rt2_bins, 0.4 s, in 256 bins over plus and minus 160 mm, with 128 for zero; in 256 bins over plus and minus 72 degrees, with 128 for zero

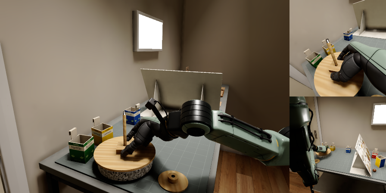R 552 482 73, 47 55 -68, 75 -66 -1, 37, tips 19 18 149, 19 95 150, 8 54 78, -14 50 69. Base. Camera 123 780 375, 73 -64 -26, -66 -75 0

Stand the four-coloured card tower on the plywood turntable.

0 127 127 129 128 128 128 156 128 128 128 128 128 128 128 128 134 128 127 133 128 128 128
